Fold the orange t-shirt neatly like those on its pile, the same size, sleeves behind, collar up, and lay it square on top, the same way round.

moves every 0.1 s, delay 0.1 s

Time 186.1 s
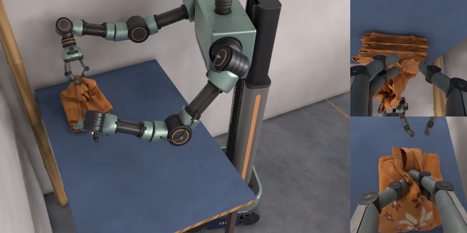C544 R397756577528575440409500458000t500495643i512507649m488516644e458725630 L408776530466567566411500455029t500524645i512477647m488477647e502762508

L503493502
L505488503
R503500500 L506485504499500500500
L507484505499501499500
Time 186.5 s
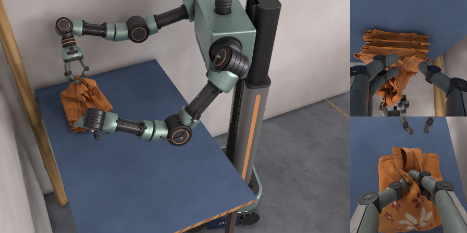C544 R397756577528575440409500458000t500495643i512507649m488516644e458725630 L410772531466568566411500455029t500524645i512477647m488477647e502762508

R503500500 L507482507498501499500
R502500500 L506481508
R503501499 L505481509498500499500
R503500499501500501500 L505482510
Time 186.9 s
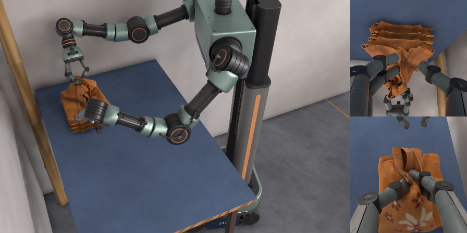C544 R398757576528575440409500458000t500495643i512507649m488516644e458726630 L412765534468570564411500455029t500524645i512477647m488477647e501761509

R503501499 L505483512498501499500
R502501499 L504485513498501499500
R502501499 L502486514497501499500
R502501499 L501488515497501499500
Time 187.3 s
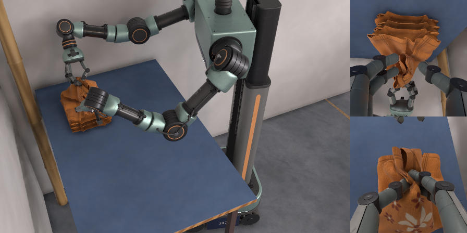C544 R398758575528575441409500458000t500495643i512507649m488516644e458726629 L413759539469572562410500456029t500524645i512477647m488477647e497760513

R503501499 L501489517498501499500
R503501499501500500500 L501491518498500498500
R503501499 L500492519497500498500
R502501498 L499492520497501499500
